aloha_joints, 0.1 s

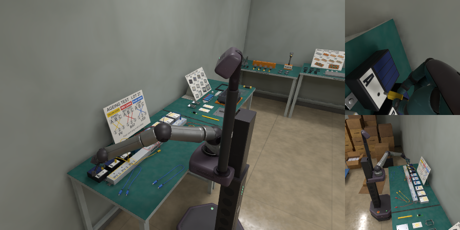R joints -57 71 -29 47 -23 52 42, 632 395 89, 9 -50 -86, 98 18 0, 1, tips 16 36 125, 16 59 126, 7 45 64, -10 43 57, -21 42 52. Torso joints 684. Base. Camera -328 1086 1040, 47 -75 -47, -85 -53 0
[-1.003, 1.243, -0.499, 0.821, -0.394, 0.914, 0.740, 0.01, 0.016, 0.036, 0.125, 0.016, 0.059, 0.126, 0.007, 0.045, 0.064, -0.010, 0.043, 0.057, -0.021, 0.042, 0.052, 0.684, 0.000, 0.000, 0.000]

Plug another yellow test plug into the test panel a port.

[-1.013, 1.299, -0.518, 0.766, -0.416, 0.968, 0.738, 0.00, 0.016, 0.044, 0.122, 0.017, 0.051, 0.124, 0.007, 0.045, 0.064, -0.010, 0.043, 0.057, -0.021, 0.041, 0.052, 0.684, 0.000, 0.000, 0.000]
